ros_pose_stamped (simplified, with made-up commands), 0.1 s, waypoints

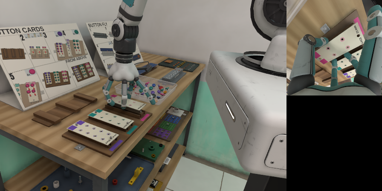R 407 -281 51, -1 0 -100, 33 94 0, 63, tips 0 -39 147, 106 -34 134, 23 32 146, -23 32 146, -109 -36 132. Base. Camera 264 410 393, 9 -91 -41, -99 -13 8
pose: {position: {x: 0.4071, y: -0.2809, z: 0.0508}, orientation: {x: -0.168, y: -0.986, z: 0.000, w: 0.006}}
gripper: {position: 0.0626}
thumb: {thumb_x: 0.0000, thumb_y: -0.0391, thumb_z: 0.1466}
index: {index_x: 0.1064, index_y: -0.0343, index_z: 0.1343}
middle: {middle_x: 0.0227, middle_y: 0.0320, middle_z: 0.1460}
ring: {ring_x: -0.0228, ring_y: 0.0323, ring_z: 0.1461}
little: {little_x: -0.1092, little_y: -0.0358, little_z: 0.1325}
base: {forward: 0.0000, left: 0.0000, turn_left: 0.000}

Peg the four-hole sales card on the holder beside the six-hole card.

pose: {position: {x: 0.4064, y: -0.2803, z: 0.0491}, orientation: {x: -0.169, y: -0.986, z: 0.000, w: 0.006}}
gripper: {position: 0.0480}
thumb: {thumb_x: 0.0000, thumb_y: -0.0369, thumb_z: 0.1458}
index: {index_x: 0.1067, index_y: -0.0347, index_z: 0.1340}
middle: {middle_x: 0.0221, middle_y: 0.0302, middle_z: 0.1455}
ring: {ring_x: -0.0222, ring_y: 0.0305, ring_z: 0.1455}
little: {little_x: -0.1088, little_y: -0.0354, little_z: 0.1329}
base: {forward: 0.0003, left: 0.0004, turn_left: 0.000}
